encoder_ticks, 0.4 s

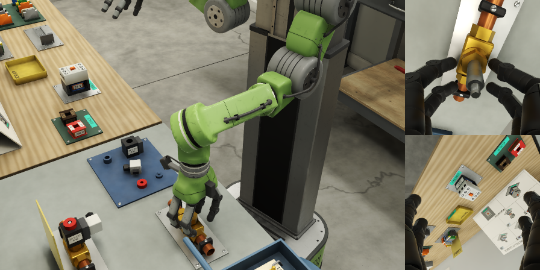R joints 90 -42 37 134 151 147 23, 196 -421 272, 46 -22 -86, 84 43 34, 126, tips 18 -74 147, 18 74 147, -18 74 147, -18 -74 147. L joints -3 13 3 82 138 122 143, 505 176 58, 0 0 -100, -100 -4 0, 40, tips 18 28 147, 18 -28 147, -18 -28 146, -18 28 147. Torso joints 812. Base. Camera 1005 664 830, -58 -54 -61, -68 73 0
3077,1572,2468,3575,3762,3720,2306,126,18,-74,147,18,74,147,-18,74,147,-18,-74,147,2016,2196,2080,2984,3623,3431,3678,40,18,28,147,18,-28,147,-18,-28,146,-18,28,147,812,0,0,2048

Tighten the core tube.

3077,1572,2468,3576,3762,3720,2307,126,18,-74,147,18,74,147,-18,74,147,-18,-74,147,2017,2198,2081,2982,3623,3433,3671,17,18,14,147,18,-16,147,-18,-16,146,-18,15,147,812,0,0,2048
